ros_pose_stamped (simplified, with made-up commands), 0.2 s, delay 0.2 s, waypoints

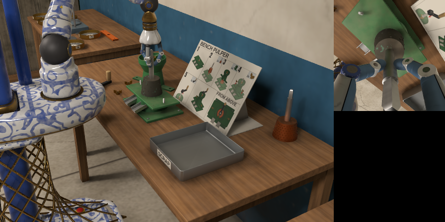R 453 80 993, 0 0 -100, 43 -90 0, 15, tips 0 -15 146, 14 8 146, -14 8 146. Base. Camera -77 -1374 1564, 34 82 -46, 92 -39 -1
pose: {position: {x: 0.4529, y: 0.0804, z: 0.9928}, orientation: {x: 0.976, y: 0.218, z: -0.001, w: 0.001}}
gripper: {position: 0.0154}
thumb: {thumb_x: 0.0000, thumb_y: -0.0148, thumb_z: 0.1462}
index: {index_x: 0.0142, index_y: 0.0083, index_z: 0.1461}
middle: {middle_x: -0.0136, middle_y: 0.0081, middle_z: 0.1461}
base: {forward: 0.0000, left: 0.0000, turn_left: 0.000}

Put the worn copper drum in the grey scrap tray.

pose: {position: {x: 0.4535, y: 0.0798, z: 1.0565}, orientation: {x: 0.976, y: 0.218, z: -0.001, w: 0.001}}
gripper: {position: 0.0178}
thumb: {thumb_x: 0.0000, thumb_y: 0.0112, thumb_z: 0.1302}
index: {index_x: -0.0158, index_y: -0.0107, index_z: 0.1211}
middle: {middle_x: 0.0174, middle_y: -0.0109, middle_z: 0.1211}
base: {forward: -0.0001, left: -0.0003, turn_left: 0.000}
